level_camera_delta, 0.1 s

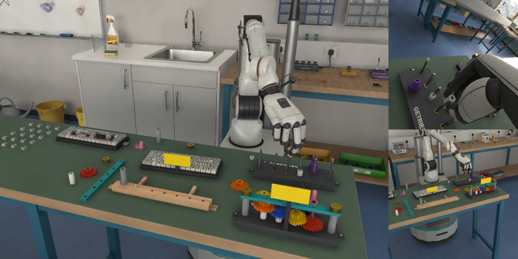R 324 545 1031, 8 100 -3, 36 -6 -93, 5, tips 22 51 176, 34 78 179, 9 77 178, -15 60 80, -31 59 73. Base. Camera 1513, 0 41 91, 100 0 0

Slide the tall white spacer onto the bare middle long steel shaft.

R499501501500500500495t501510497i498493498m500496498r500500500l501500500 B500500500
